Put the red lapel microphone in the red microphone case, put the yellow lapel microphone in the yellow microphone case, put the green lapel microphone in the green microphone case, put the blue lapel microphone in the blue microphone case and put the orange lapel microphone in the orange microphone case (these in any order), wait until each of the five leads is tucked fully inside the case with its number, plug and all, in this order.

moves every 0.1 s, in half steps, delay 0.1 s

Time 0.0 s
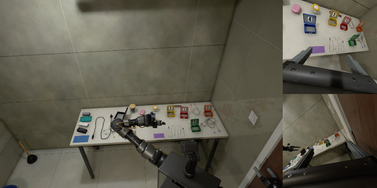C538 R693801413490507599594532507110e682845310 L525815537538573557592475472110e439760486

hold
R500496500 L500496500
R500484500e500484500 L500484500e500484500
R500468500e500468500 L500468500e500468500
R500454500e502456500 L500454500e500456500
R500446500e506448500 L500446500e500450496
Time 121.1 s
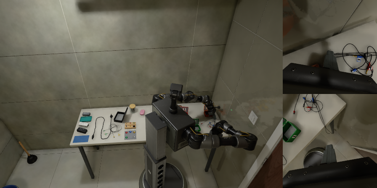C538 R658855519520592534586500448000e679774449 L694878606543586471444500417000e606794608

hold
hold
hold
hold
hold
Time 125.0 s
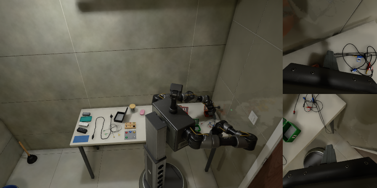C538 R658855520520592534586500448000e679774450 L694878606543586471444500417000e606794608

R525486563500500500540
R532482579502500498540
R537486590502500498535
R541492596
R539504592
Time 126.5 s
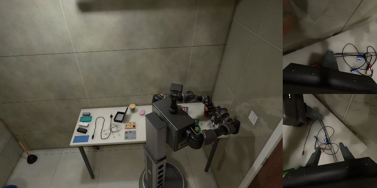C538 R682865576520592534586500450060e668782495 L694878606543586471444500417000e606794608

R504504506
hold
hold
R493506514506498496460
R486514531512498493460
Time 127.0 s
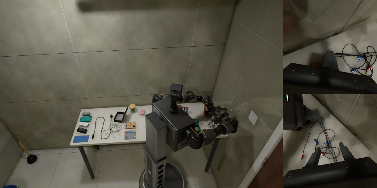C538 R683866578520591535587500450060e668783496 L694878606543586471444500417000e606794608

R484522535512498493460
R486526531510498494460
R491526522508498496500
R495528514
R498528508504500498500
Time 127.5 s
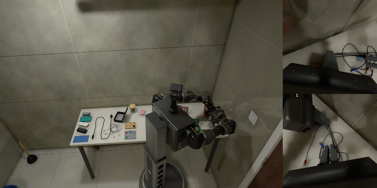C538 R680872585524587543587500452000e665789498 L694878606543586471444500417000e606794608

R496528506
hold
R500504502
hold
hold
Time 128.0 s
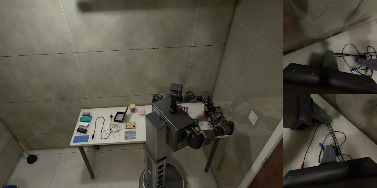C538 R680877586525586544587500452000e664792499 L694878606543586471444500417000e606794608

hold
R500504500
R500508500
R500510500
R500508500
hold
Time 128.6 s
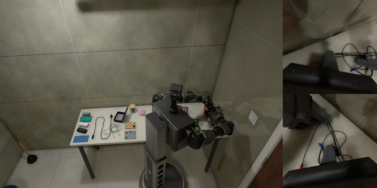C538 R680878586525586544588500452000e664793499 L694878606543586471444500417000e606794608

R500500500 L500500500
hold
hold
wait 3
R494500508
R489500517
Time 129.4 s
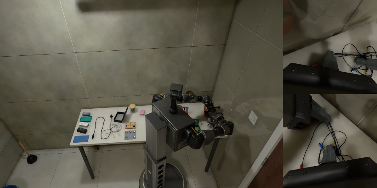C538 R680878586525586544587500452000e664793499 L694878606543586471444500417000e606794608

R483500523
R485498521500500500520
R493486512
R500476504
R510468496
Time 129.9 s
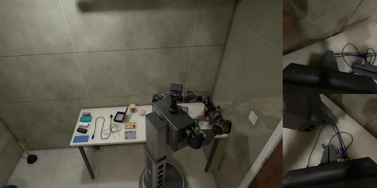C538 R677876591525586544588500452016e662792503 L694878606543586471444500417000e606794608

R511470489
R510480494
hold
hold
hold
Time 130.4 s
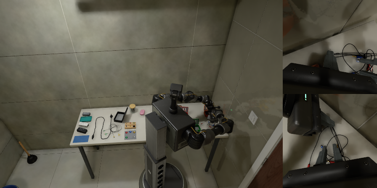C538 R679872590525586544588500452020e663789501 L694878606543586471444500417000e606794608

R510506507500500500480
R521512515
R523518517
R517518515500498500500
R512520507
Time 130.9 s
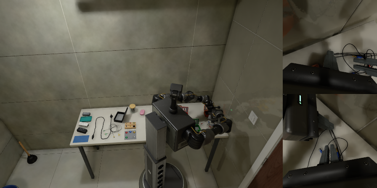C538 R682875592524586544588500452000e660791505 L694878606543586471444500417000e606794608

R506518504
R502512502
hold
hold
R500500498
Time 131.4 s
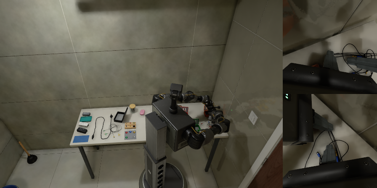C538 R684878593524586544588500452000e659793506 L694878606543586471444500417000e606794608

hold
R500504500
R500508500
R500510500
R500508500
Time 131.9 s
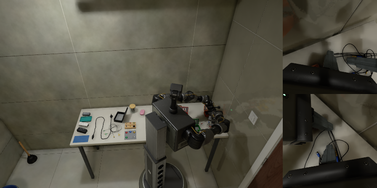C538 R684879593524586544588500452000e659794506 L694878606543586471444500417000e606794608

R500500500
hold
hold
hold
hold
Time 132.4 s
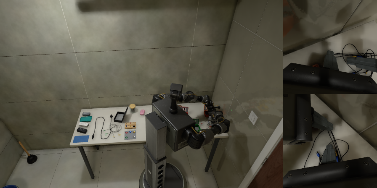C538 R684879593524586544588500452000e659794506 L694878606543586471444500417000e606794608

hold
R508500496
R513500489500502502514
R517500485498502502500
R515500483496500502500
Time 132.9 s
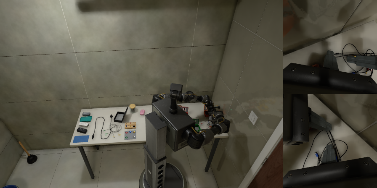C538 R685879592524587544588501452000e660793505 L694878606543586471444500417000e606794608

hold
R502500496498500500500
hold
hold
hold
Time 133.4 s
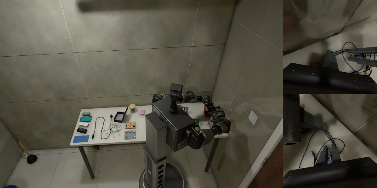C538 R687879590523588542588500452014e660793505 L694878606543586471444500417000e606794608

hold
hold
hold
hold
hold
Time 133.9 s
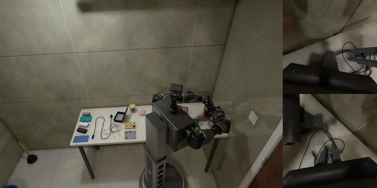C538 R687879590523588542588500452014e660793505 L694878606543586471444500417000e606794608

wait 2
R500500498
R496500492494502504500
R493502486488502507500 L500502500
R491502486488502507500
R493500488490502504500
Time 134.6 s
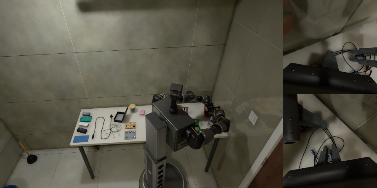C538 R686879588521591537587500451014e659792507 L694878606543586471444500417000e606794608

R494500492494502504500 L500502500
R498500496
hold
hold
R500500500498500500486
hold
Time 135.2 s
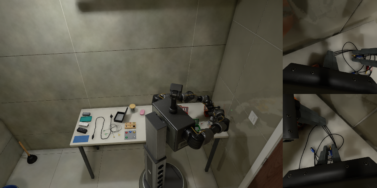C538 R685879587519592534587501450014e658791508 L694878606543586471444500417000e606794608

hold
hold
hold
hold
R498478496506498498500
R494454492512496495500
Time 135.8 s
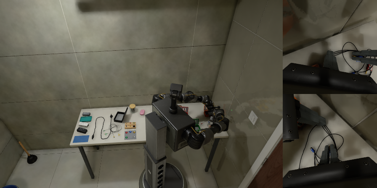C538 R684877587520592535587500450005e659791507 L694878606543586471444500417000e606794608

R491434486516496493500
R487430485518496493500
R487426487518496493500
R487428487516494495500
R489424487518494493500
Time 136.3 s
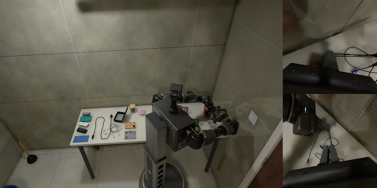C538 R682859583524584549589502454005e670782490 L694878606543586471444500417000e606794608

R489428487518496493500
R487426487518496493500
R487426487516496493500
R489424487516496491500
R489426487518496491500
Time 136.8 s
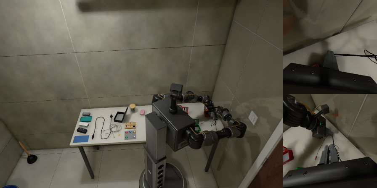C538 R678839580527573562591502458005e676775478 L694878606543586471444500417000e606794608

R487426487518496491500e512472457
R487426487518496493500e510468459
R487426487516496493500
R487426485516496493500
R487426487516498493500
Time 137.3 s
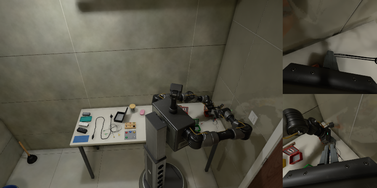C538 R675820576530561573592502461005e678768467 L694878606543586471444500417000e606794607

R489428487516498493500
R494454492510498496500
hold
hold
hold
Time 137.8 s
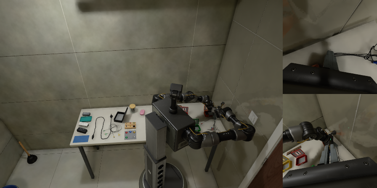C538 R673810574531554578593502462005e678765462 L694878606543586471444500417000e606794607

hold
hold
hold
hold
hold
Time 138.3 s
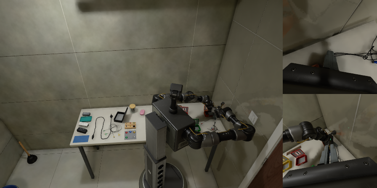C538 R673810574531554578593502462005e678765463 L694878606543586471444500417000e606794607

hold
hold
hold
hold
hold
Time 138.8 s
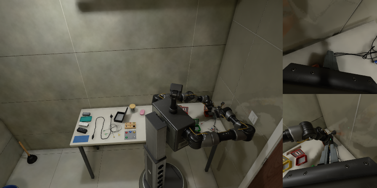C538 R673810574531554578593502462005e678765463 L694878606543586471444500417000e606794607

hold
hold
hold
hold
hold
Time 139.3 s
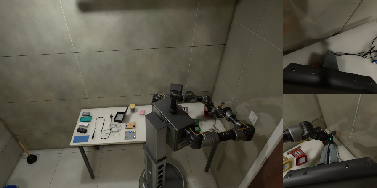C538 R673810574531554578593502462005e678765463 L694878606543586471444500417000e606794607

hold
hold
hold
hold
hold
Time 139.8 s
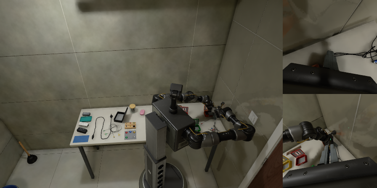C538 R673810574531554578593502462005e678765463 L694878606543586471444500417000e606794607

hold
hold
hold
hold
hold
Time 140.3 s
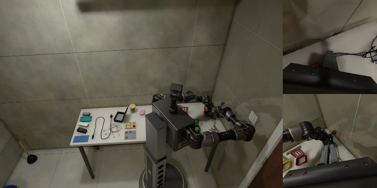C538 R673810574531554578593502462005e678765463 L694878606543586471444500417000e606794607

hold
hold
hold
hold
hold
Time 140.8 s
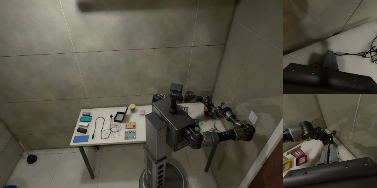C538 R673810574531554578593502462005e678765463 L694878606543586471444500417000e606794607

hold
hold
hold
R494468494506500496500
R487438489514500493500
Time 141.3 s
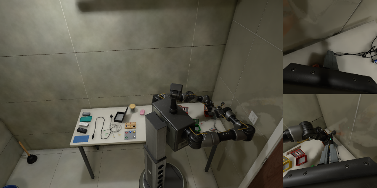C538 R673808574532553579593501462005e678764462 L694878606543586471444500417000e606794607

R485422485516500493500
R487422487516498493500
R487424487516498493500e497464470
R485424487516498493500e497468474
R487424487516498493500e497474474
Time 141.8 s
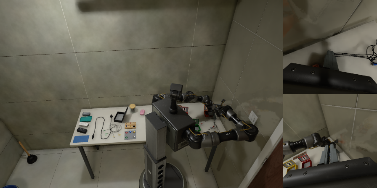C538 R669788570534539586593501463005e678756455 L694878606543586471444500417000e606794608

R487424487516498493500e497476476
R487424487516500493500e495472476
R487430487514500495500e493468482
R494454492508500496500
R498482498
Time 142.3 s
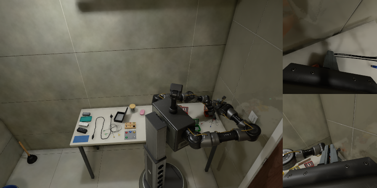C538 R666770566535527590593500464005e677749450 L694878606543586471444500417000e606794607

hold
hold
hold
hold
hold
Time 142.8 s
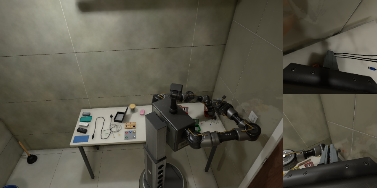C538 R666770567535527590593500464005e677749450 L694878606543586471444500417000e606794607

hold
hold
hold
hold
hold
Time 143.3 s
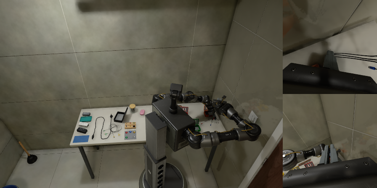C538 R666770567535527590593500464005e677749450 L694878606543586471444500417000e606794607

hold
hold
hold
hold
hold
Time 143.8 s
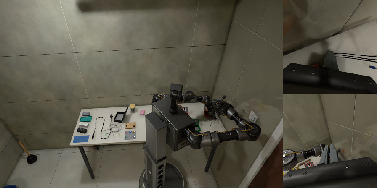C538 R666770567535527590593500464005e677749450 L694878606543586471444500417000e606794607

hold
hold
hold
hold
hold
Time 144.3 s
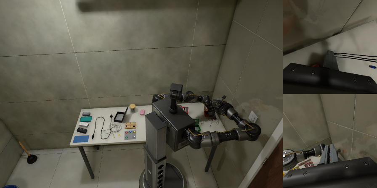C538 R666770567535527590593500464005e677749450 L694878606543586471444500417000e606794607

R500496500
R500492498502500500500
R498488498
R498488498
R498488498502498500500
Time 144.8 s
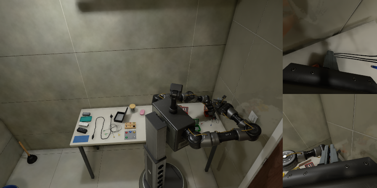C538 R666768566535526590593500464005e676748449 L694878606543586471444500417000e606794607

R498488498
R498488498502500500500
R498486498
R498486500502500500500
R498488500
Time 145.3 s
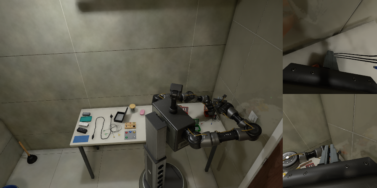C538 R666765566534524591593501464005e676746448 L694878606543586471444500417000e606794607

R498488498502500498500
R498488498
R498488498502498500500
R498488498502498500500
R500488498502500500500
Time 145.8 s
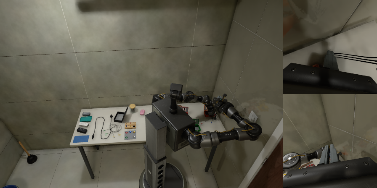C538 R665762565534522591594500465005e676745448 L694878606543586471444500417000e606794607

R498488498
R498488498502500500500
R498486498
R498486496
R498488496502500498500
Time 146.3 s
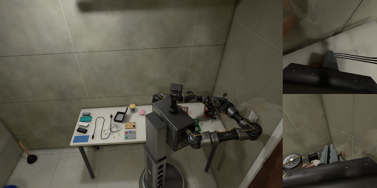C538 R665758565534521592594501465005e675743447 L694878606543586471444500417000e606794607

R498490498
R498490500
R498488498
R498488498502500500500
R498488498
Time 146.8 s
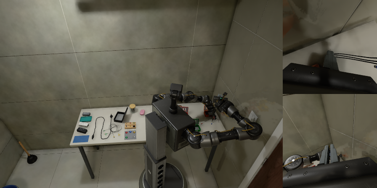C538 R664755564534520592594500465005e675742446 L694878606543586471444500417000e606794607

R500488498
R500488498
R498488498502500500500
R498488498
R498488498
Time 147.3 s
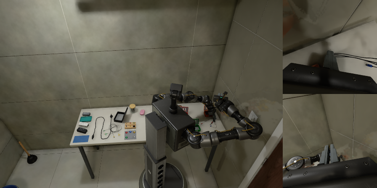C538 R664752563534518592594501465005e674740446 L694878606543586471444500417000e606794607

R498488498
R498488498502500498500
R498488498
R500488498
R500488498
